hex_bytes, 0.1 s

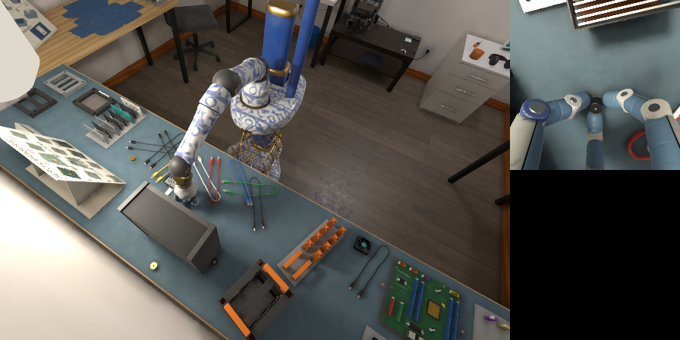R -216 938 411, -3 100 -5, 95 5 32, 16, tips 0 -15 146, 15 10 146, -12 7 146. Base. Camera 953, 6 85 52, 100 -7 0

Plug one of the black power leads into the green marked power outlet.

7FD7FE7E9800800800C908007F3800812809801800800800800800800
